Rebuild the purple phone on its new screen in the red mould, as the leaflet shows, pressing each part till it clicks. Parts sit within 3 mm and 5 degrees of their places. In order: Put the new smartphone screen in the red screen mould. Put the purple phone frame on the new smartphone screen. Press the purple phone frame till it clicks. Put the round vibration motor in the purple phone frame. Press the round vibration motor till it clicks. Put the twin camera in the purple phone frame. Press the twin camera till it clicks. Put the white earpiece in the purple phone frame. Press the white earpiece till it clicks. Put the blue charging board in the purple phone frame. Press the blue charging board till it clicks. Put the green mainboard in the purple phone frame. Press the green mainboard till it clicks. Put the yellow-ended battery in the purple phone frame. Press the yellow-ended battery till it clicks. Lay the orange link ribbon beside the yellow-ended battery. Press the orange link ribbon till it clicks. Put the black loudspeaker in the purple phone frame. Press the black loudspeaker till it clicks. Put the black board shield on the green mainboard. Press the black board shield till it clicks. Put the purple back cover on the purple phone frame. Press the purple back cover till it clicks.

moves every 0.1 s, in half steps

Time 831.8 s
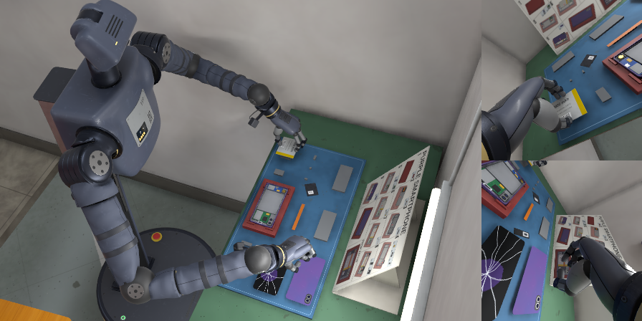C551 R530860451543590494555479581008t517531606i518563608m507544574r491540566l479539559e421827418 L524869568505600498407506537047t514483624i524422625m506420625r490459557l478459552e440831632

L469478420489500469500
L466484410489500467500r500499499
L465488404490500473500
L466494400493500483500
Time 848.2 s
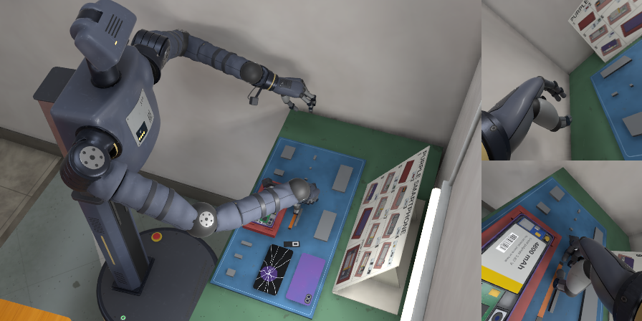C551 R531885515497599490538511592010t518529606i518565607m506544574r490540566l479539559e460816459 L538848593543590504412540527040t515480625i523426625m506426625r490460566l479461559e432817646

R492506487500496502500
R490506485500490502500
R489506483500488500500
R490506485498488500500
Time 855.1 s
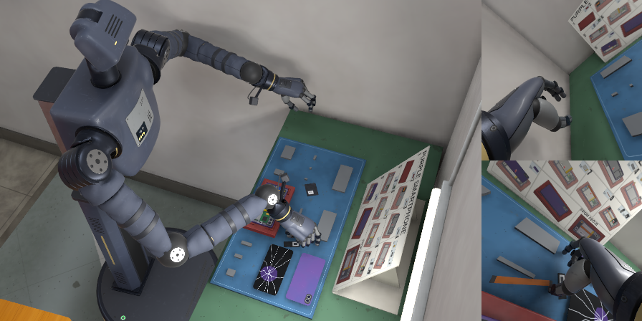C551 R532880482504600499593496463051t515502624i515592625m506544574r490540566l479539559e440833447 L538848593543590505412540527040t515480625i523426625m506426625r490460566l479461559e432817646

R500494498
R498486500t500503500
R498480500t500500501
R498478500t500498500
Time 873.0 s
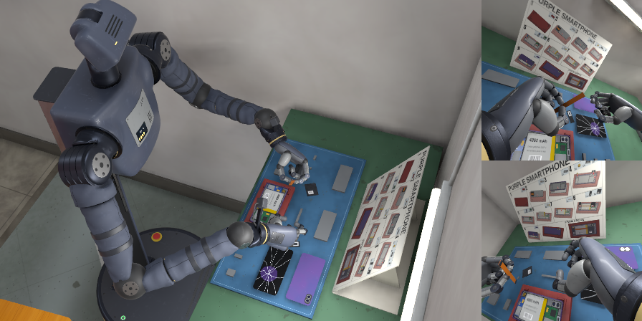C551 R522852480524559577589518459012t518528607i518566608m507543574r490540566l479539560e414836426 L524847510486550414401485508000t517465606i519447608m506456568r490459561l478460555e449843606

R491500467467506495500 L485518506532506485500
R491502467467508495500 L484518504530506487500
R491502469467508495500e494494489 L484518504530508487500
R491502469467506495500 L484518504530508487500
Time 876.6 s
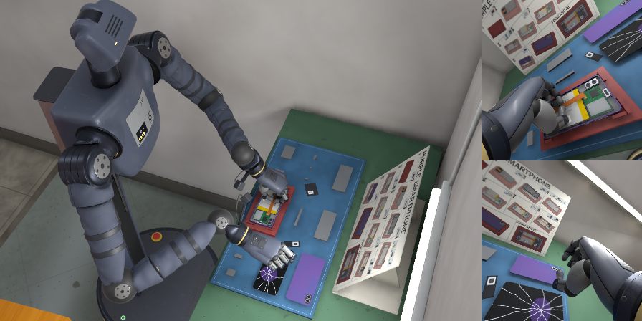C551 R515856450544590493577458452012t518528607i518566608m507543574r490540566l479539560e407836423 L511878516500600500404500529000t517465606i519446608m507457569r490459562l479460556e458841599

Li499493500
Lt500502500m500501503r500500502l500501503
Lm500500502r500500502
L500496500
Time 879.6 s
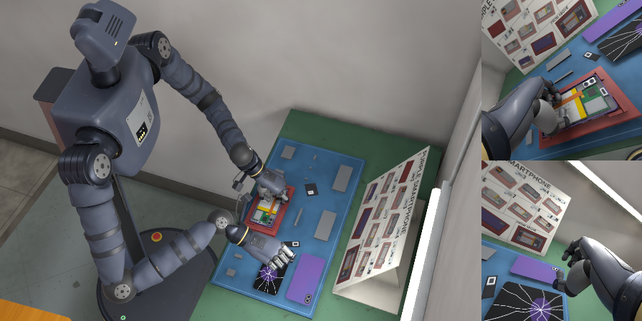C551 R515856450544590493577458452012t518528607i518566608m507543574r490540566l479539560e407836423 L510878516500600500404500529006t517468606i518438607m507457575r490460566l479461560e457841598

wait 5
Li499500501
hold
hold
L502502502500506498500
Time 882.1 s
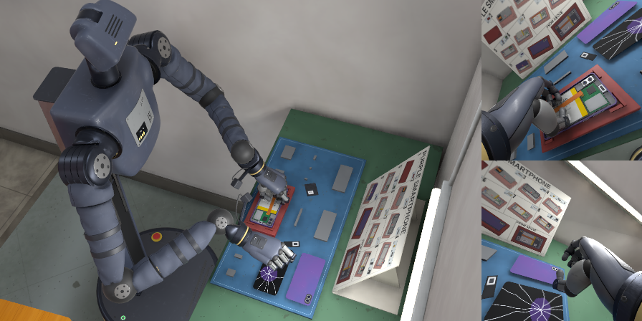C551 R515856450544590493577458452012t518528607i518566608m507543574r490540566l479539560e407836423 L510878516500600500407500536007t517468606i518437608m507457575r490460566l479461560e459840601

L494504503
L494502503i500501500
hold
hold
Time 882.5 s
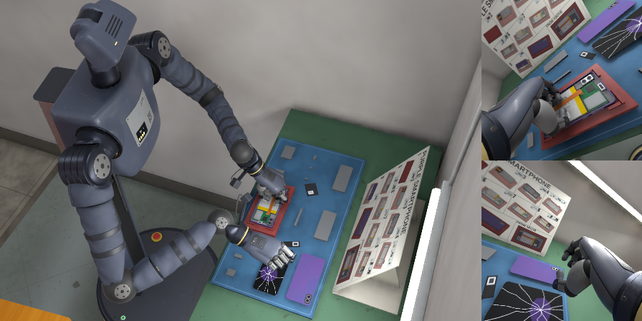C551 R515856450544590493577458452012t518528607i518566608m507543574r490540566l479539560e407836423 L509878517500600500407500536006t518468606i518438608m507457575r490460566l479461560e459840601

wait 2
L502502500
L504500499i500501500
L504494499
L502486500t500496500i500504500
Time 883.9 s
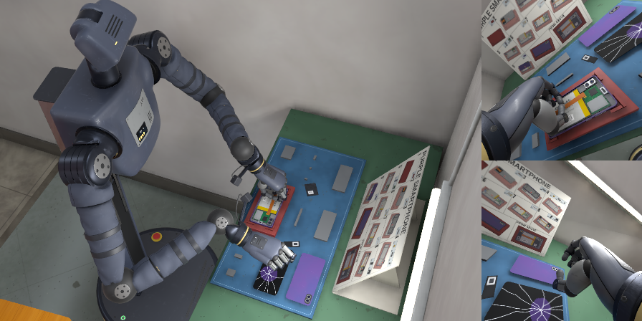C551 R515856450544590493577458452012t518528607i518566608m507543574r490540566l479539560e407836423 L510874516500600500407500536000t518462605i519446607m507456574r490460566l479461559e460839601

Lt499501501i499497501m500500501r500500501l500500501
Li499497501
hold
Lt500501501
L500502500
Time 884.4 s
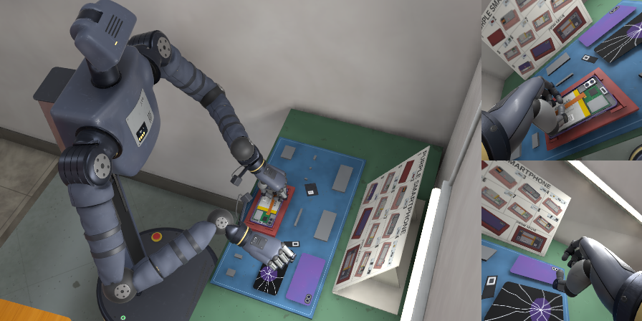C551 R515856450544590493577458452012t518528607i518566608m507543574r490540566l479539560e407836423 L510874516500600500407500536000t517462606i519444607m507457574r490460566l478461560e460839601

L500512500
L500524500498500500500
L500526500
L500522500
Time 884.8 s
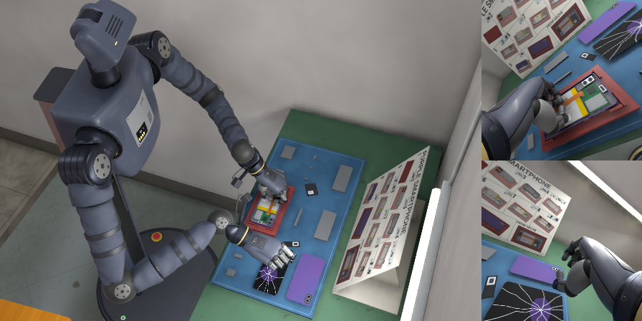C551 R515856450544590493577458452012t518528607i518566608m507543574r490540566l479539560e407836423 L510878516500600500407500536000t517462606i519444607m507457574r490460566l478461560e459840601

L500520500
L498526500
L498532500t500498499i500502500m500500499r500500499l501500499
L498538500t501492497i501507498m500500497r500500497l501500497
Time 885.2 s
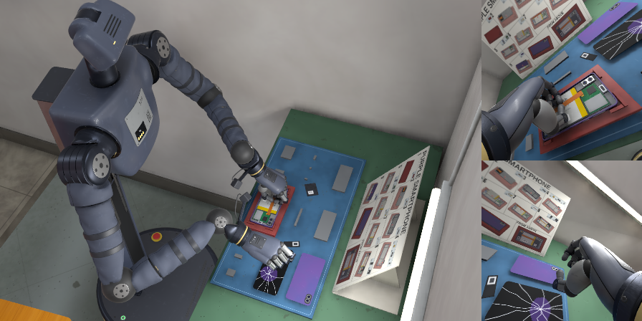C551 R515855450544589493577458452012t518528607i518566608m507543574r490540566l479539560e407836423 L511879516502600498407502536000t517461604i519445605m507457574r490460566l479461560e458840601

L496538503t502486493i502512494
L496532503t503483491i503514493m500500497r500500497l501500497
L496516503t503484492i502513494m500500497r500500497l501500497
L496496503m500500497r500500497
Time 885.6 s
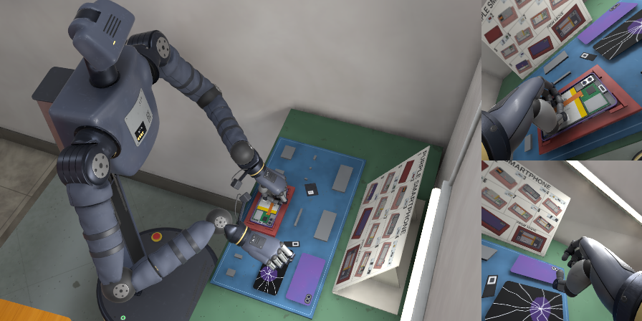C551 R515856450544589493577458452012t518528607i518566608m507543574r490540566l479539560e406836423 L510879516501600498407502536000t517458603i520447604m507457570r490460562l479461556e458840601

L496480503t500504503i498496504m500500502r500499503l500500502
L498468502502500502500i499496503m499500505l500501503
L498472502m500500502
Lm500500502r500500502l500500502
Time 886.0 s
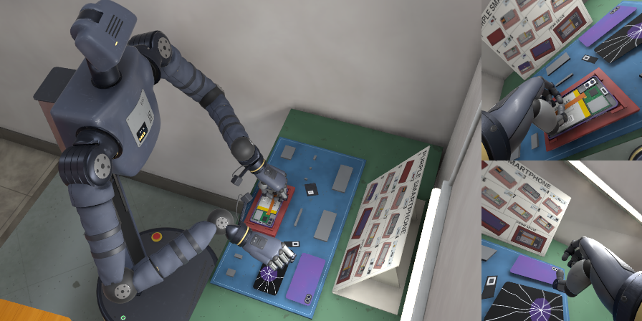C551 R515856450544590493577458452012t518528607i518566608m507543574r490540566l479539560e407836423 L510874516500600500407500536000t517461605i519444608m506457573r490459565l479462558e459840601

hold
hold
Lt500500501
hold
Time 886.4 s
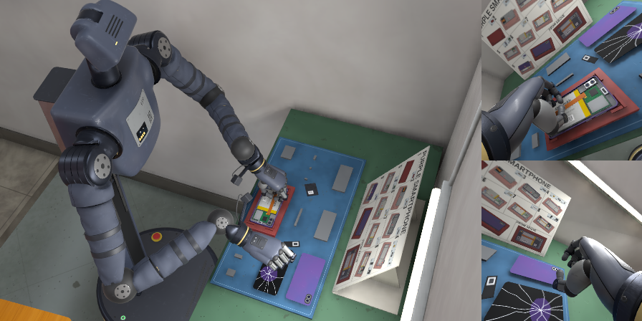C551 R516856450544590493577458452012t518528607i518566608m507543574r490540566l479539560e407836423 L510874516500600500407500536000t517462606i519444608m507457574r490460566l479461559e459840601

hold
hold
L500500498e484512490
Le469522481
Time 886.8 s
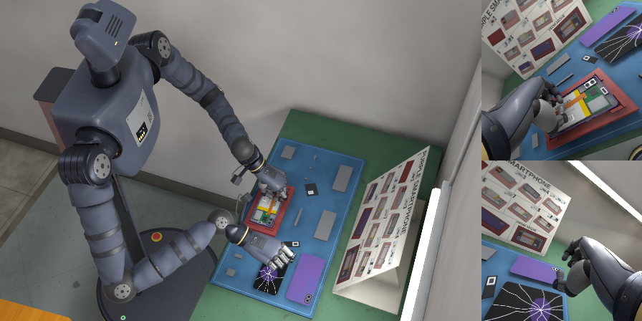C551 R515856450544590493577458452012t518528607i518566608m507543574r490540566l479539560e407836423 L510874516500600500407500536000t517462607i519444608m507457574r490460566l479461559e458841600

Le473518484
hold
hold
hold
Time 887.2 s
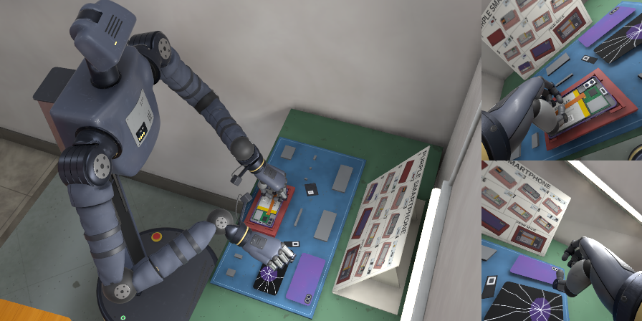C551 R515856450544590493577458452012t518528607i518566608m507543574r490540566l479539560e407836423 L510874516500600500407500536000t517462607i519444608m507457574r490460566l479461559e455843598

R504506510505508503500t500499500i500501500e514504512 L511492521499498496500
R507514519509516507500 L523480543496494490500
R512518528514522510500 L534474566496490486500
R515520534516526514500 L541474579494488485500t500505500i499496500
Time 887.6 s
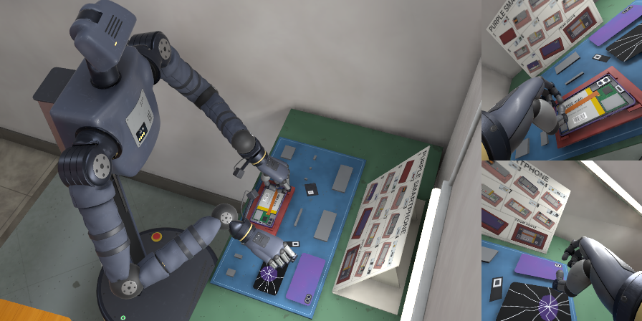C551 R517859453539592494574465442013t518527606i518567608m507543574r490540566l479539560e411838429 L514871524506600498406506532000t517462607i519444608m507457574r490460566l479461559e454841604

R516522536514530514500 L545472584493488483500t500513500i498488500
R513524534514530514500 L545472584493488483500t500517501i498484500
R513524534512530514500 L547472584496488486500t499513501
R513524534512530514500 L547472582496488490500t499507500
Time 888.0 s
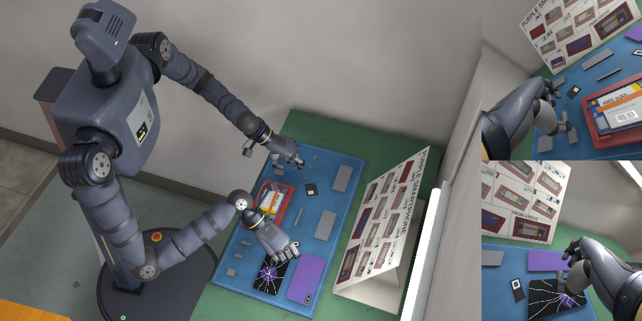C551 R519864461528596497562479424013t518527607i518567608m507543574r490540566l479539560e421842443 L525865542517598495404518523020t517478607i517429608m507457574r490460566l479461559e451836618

R515524534510530515500 L547470582499488492500
R515524534508530515500 L547470584501486494500e505466546
R515522534508530515500 L547472582503486493500t500500499
R513524534506530515500e551482555 L547472582502488490500
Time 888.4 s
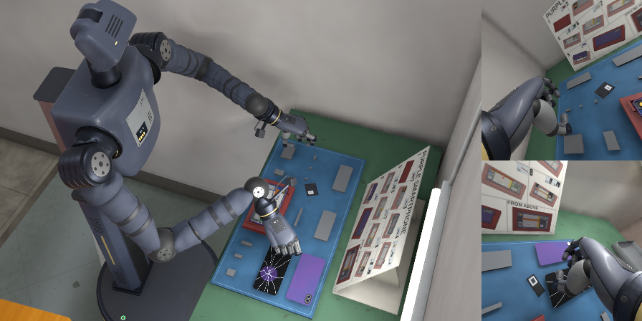C551 R522869469517598499544492411013t518527607i518567608m507543574r490540566l479539560e431842458 L535858560523597497404523514023t516480607i517427608m507457574r490460566l479461559e451829628

R513524534504530516500e555474544 L545472582502488484500
R513524534504530516500e557468540 L545472582503486479500
R515522532504530516500e557462540 L545472580503486479500
R513522530502528514500e554458538 L542474578501488480500
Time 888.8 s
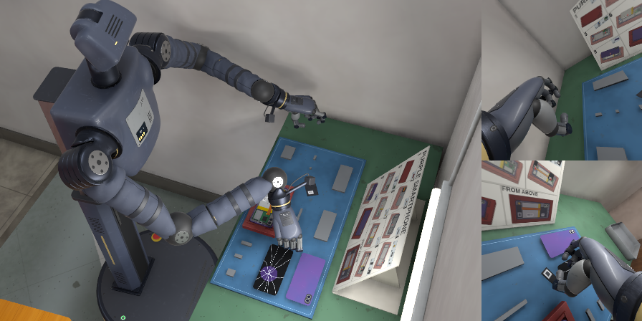C551 R525874476506600500524499403013t518527607i518567608m507543574r490540566l479539560e443835467 L546852578536593501407536505023t516480606i517427608m507457574r490460566l479461559e448824636

R510528523500520510500e540466526 L536478565501490482500
R504532512501512506500e526478512 L528482548502492486500
R501522504e512490502 L514490526
hold
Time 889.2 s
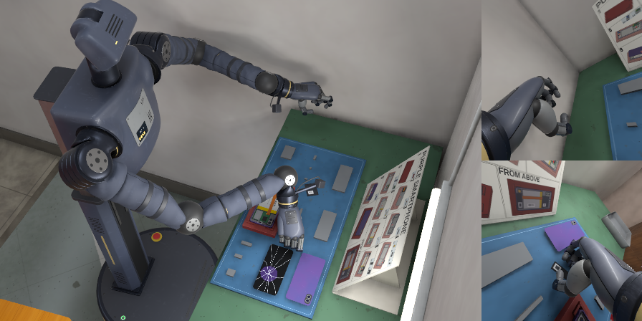C551 R526880479500600500513500401013t518527607i518567608m507543574r490540566l479539560e449830470 L552848589545589504411545501023t516480606i517427608m507457574r490460566l479461559e446821639

R500500498500500500500
hold
R500500500
hold
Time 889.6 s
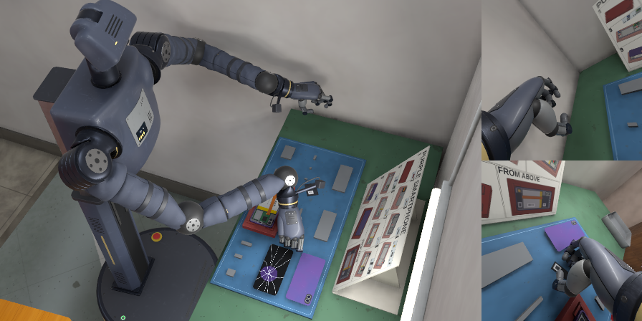C551 R526880479500600500513500401013t518527607i518567608m507543574r490540566l479539560e449830470 L552848589545589504411545501023t516480606i517427608m507457574r490460566l479461559e446821639

hold
hold
hold
R500512500e503498495
R500524500500500502500e507494495
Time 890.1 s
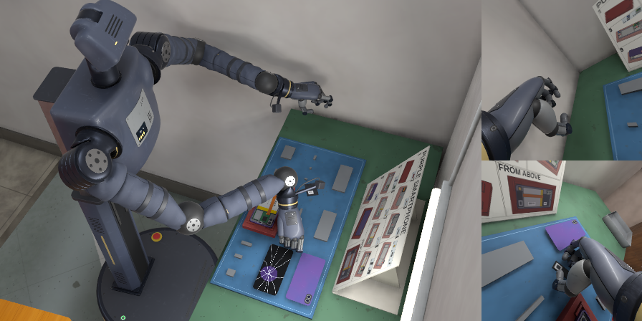C551 R526882479500600500513500401013t518527607i518567608m507543574r490540566l479539560e449829470 L552848589545589504411545501023t516480606i517427608m507457574r490460566l479461559e446822639

R502526498e507492495
R502520500e506494497
Re502498498
R498504500
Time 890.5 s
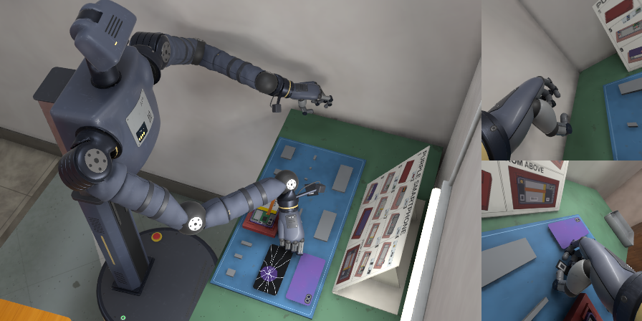C551 R526885479500600500513500401013t518527606i518567607m507543574r490540566l479539560e451828469 L552848589545589504411545501023t516480606i517427608m507457574r490460566l479461559e446822639

Ri499500500
Rt500504500i500496500
Rt500505500
Ri500496501
Ri500496501
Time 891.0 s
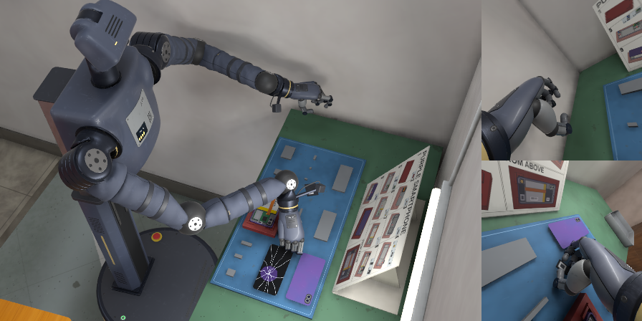C551 R526885479500600500513500401008t518531606i518564607m507543574r490540566l479539560e451828469 L552848589545589504411545501023t516480606i517427608m507457574r490460566l479461559e446822639

Ri501496501
Rt500498499i500499499
Rt500501498i500498498m500500499r500500499l500500498
Rt500503498i500497498m500500497r500500497l501500497
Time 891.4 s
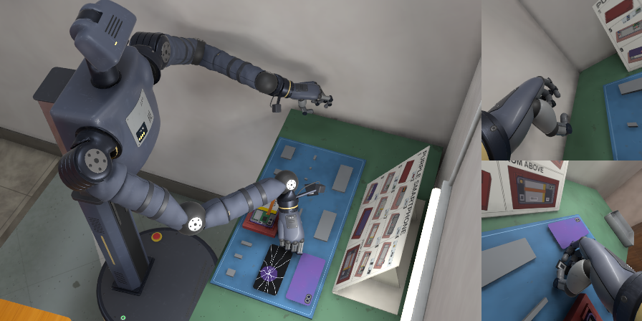C551 R526885479500600500513500401008t518530606i518562607m507543574r490540566l478539559e451828469 L552848589545589504411545501023t516480606i517427608m507457574r490460566l479461559e446822639

Rt500502499i500498500
Rt500503499i500496500m500500497r500500497l501501497
Rt501504499i501495499m500500497r500500497
Rt501505498i501494498m500500497l500500498
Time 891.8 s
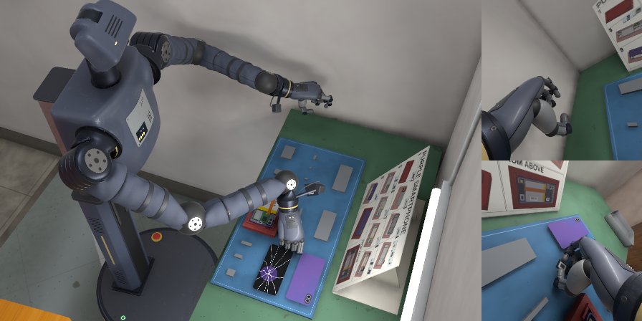C551 R526885479500600500513500401007t518531606i518562607m507543570r490540562l479540556e451828469 L552848589545589504411545501023t516480606i517427608m507457574r490460566l479461559e446822639

Rt501506498i501494498m500500497r500500497l500500498
hold
R500500500m500500497r500501497l500501498
R500498500e505496493
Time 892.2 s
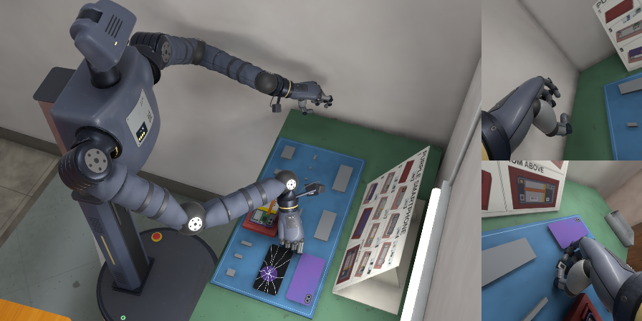C551 R526885479500600500513500401007t518531607i518562607m507543567r490540559l478540553e451828469 L552848589545589504411545501023t516480606i517427608m507457574r490460566l479461559e446822639

R500496500m500500497r500501498l500501498e506492489
R500490500e506492487
R500476500e507490483
R500462500t500506497m500501499r500501499l500501499e510486476
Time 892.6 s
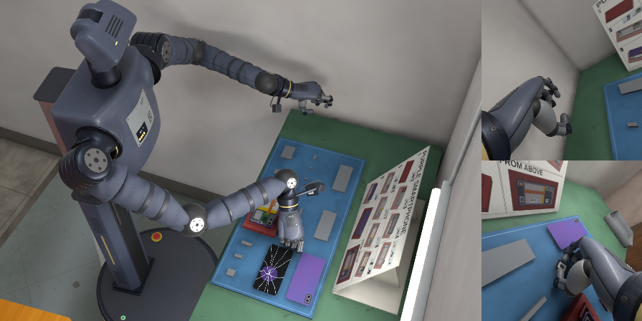C551 R526883479500600500513500401007t518531607i518562608m507543564r490541557l478541552e452827466 L552848589545589504411545501023t516480606i517427608m507457574r490460566l479461559e446822639

R499452506500492500500e511484468
R494452513500480500500e506488463
R491470520500470502500r499502499e497496466
R492490524502464502500e492504473
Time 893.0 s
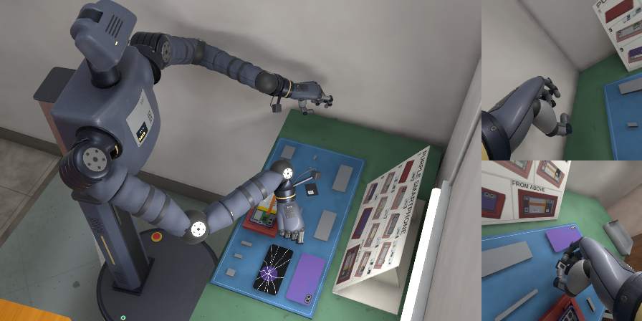C551 R525874482500600500526500403007t518531607i518562608m507544563r490542556l478542551e453824459 L552848589545589504411545501023t516480606i517427608m507457574r490460566l479461559e446822639

R492500526502462502500e488508478
R490502526500462500500e488506478
R492500528500464500500
R492500526502464500500
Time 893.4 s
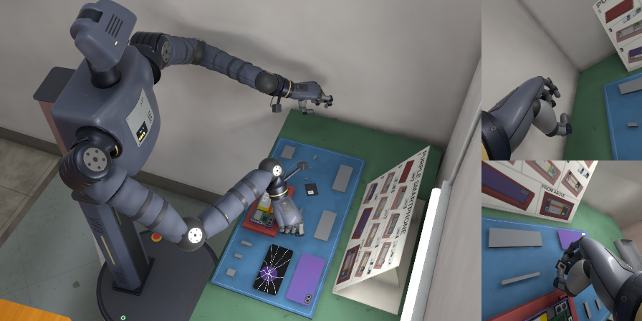C551 R523874487499600500549500413007t518531607i518562608m507544563r489543556l478542551e451826454 L552848589545589504411545501023t516480606i517427608m507457574r490460566l479461559e446821639

R492500526502462502500
R490500526502462502500
R490500526502462500500
R492500526500462500500
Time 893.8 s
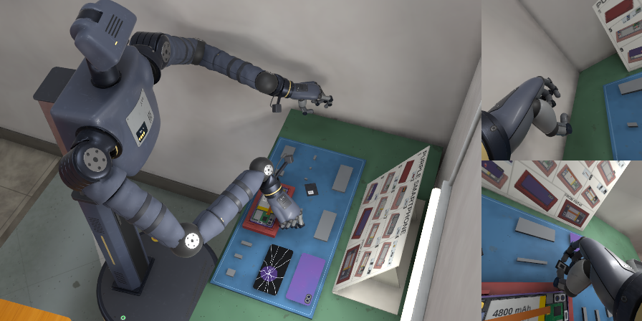C551 R521874493498600501574502432007t518531607i518562608m507544563r489543556l478542551e449826450 L552848589545589504411545501023t516480606i517427608m507457574r490460566l479461559e446821639

R492500526500464500500
R492500526502464500500e499494478
R492500526502462500500
R492498526502462500500
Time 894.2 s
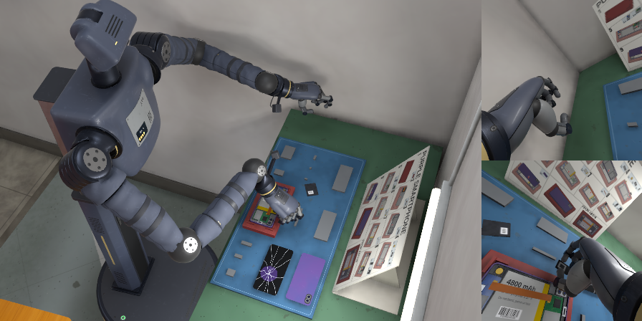C551 R520874499498600500589502455007t518531607i518562608m507544563r489543556l478542551e448825446 L552848589545589504411545501023t516480606i517427608m507457574r490460566l479461559e446822639

R492500526502462500500
R490500526502462502500
R490500526502464502500
R492498526502464500500
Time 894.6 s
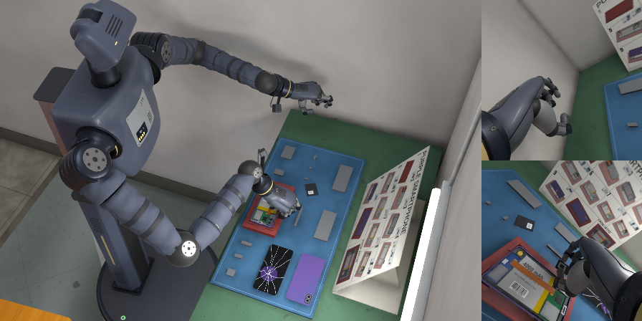C551 R518874505497600501598503482007t518531607i518562608m507544563r489543556l478542551e447824442 L552848589545589504411545501023t516480606i517427608m507457574r490460566l479461559e446822639

R492500526502462500500
R492500526502462500500
R492500526502462500500
R492498526502462500500
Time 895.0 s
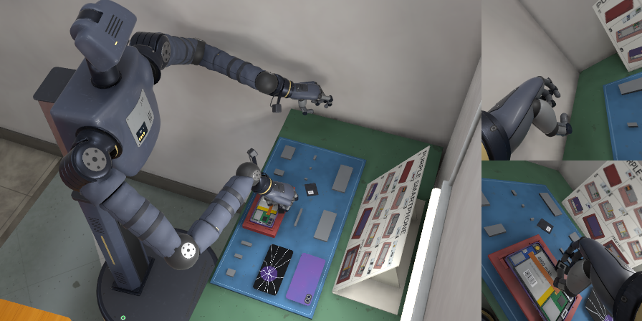C551 R516874510497600501599503510007t518531607i518562608m507544563r489543556l478542551e447823439 L552848589545589504411545501023t516480606i517427608m507457574r490460566l479461559e446822639

R490500526502464500500
R490500526502464500500
R492500526502462500500
R492500526502462502500
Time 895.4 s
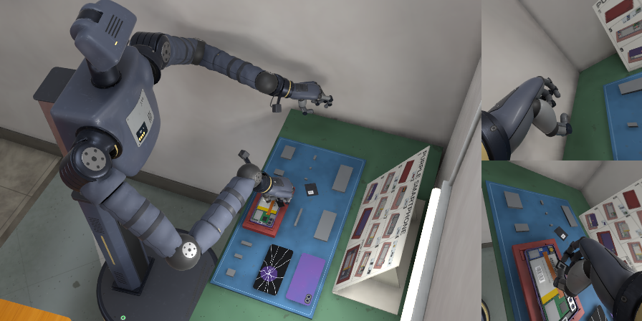C551 R514874516497600501593502538007t518531607i518562608m507544563r489543556l478542551e449821438 L552848589545589504411545501023t516480606i517427608m507457574r490460566l479461559e446822639

R492500526502464502500
R492498526502464500500
R492498526502462500500
R490500526502462500500
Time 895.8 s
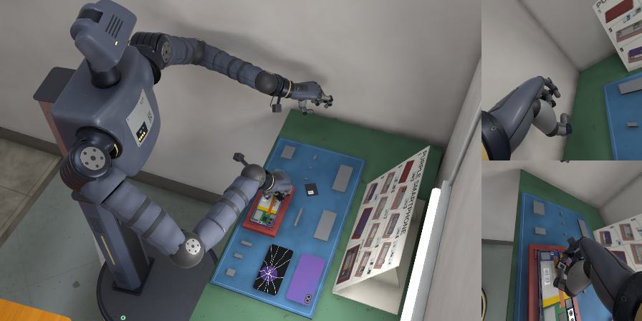C551 R512874522496600501579502562007t518531607i518562608m507544563r489543556l478542551e452817438 L552848589545589504411545501023t516480606i517427608m507457574r490460566l479461559e446822639

R492500526502462500500
R490500526502462500500
R492498526502464500500
R492502526502464502500
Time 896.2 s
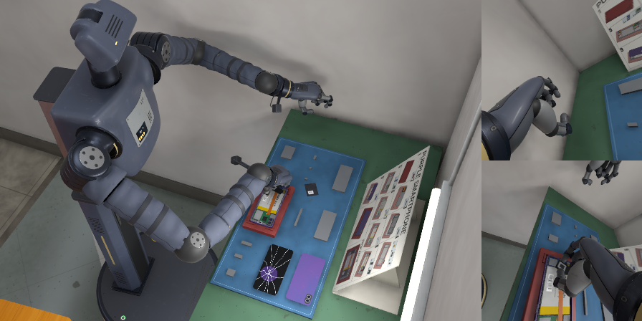C551 R510874527496600502559501581007t518531607i518562608m507544563r489543556l478542551e455814440 L552848589545589504411545501023t516480606i517427608m507457574r490460566l479461559e446822639

R493504521502468500500
R495508517502476500500
R495508509500486500500
hold
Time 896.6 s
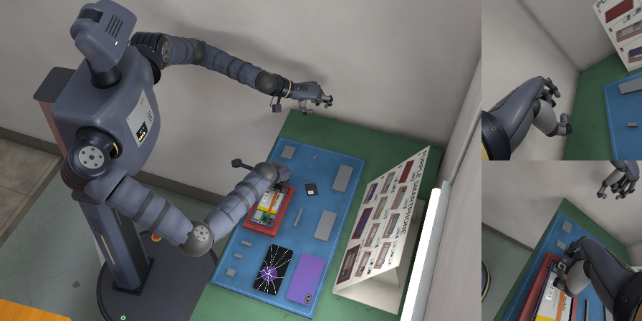C551 R509875531496600502543500590007t518531607i518562608m507544563r489543556l478542551e457813444 L552848589545589504411545501023t516480606i517427608m507457574r490460566l479461559e446822639

hold
hold
hold
R500502500500494500500
R498506498502486502500
